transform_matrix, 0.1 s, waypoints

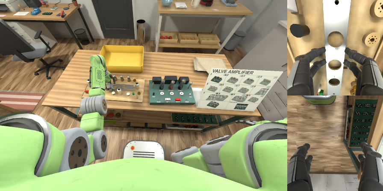R 217 -594 869, 0 0 -100, 100 3 0, 126, tips 18 -74 147, 18 74 147, -18 74 147, -18 -74 147. L 581 298 805, -1 -5 -100, 100 -5 0, 46, tips 18 31 146, 18 -31 146, -18 -31 146, -18 31 146. Base. Camera 101 2 1462, 52 2 -86, 4 -100 0
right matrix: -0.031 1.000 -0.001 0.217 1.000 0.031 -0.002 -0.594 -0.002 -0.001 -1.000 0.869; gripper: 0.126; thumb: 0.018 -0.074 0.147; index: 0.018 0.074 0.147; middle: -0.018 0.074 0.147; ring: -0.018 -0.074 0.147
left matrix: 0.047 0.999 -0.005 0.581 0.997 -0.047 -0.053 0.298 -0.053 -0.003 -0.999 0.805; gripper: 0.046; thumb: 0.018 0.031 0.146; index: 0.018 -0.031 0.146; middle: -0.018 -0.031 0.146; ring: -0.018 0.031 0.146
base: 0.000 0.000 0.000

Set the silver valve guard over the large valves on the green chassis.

right matrix: -0.042 0.999 -0.003 0.218 0.999 0.042 -0.002 -0.595 -0.002 -0.003 -1.000 0.868
left matrix: 0.045 0.999 -0.004 0.581 0.998 -0.045 -0.054 0.298 -0.054 -0.002 -0.999 0.819; gripper: 0.031; thumb: 0.018 0.015 0.143; index: 0.018 -0.008 0.140; middle: -0.018 -0.008 0.140; ring: -0.018 0.008 0.140
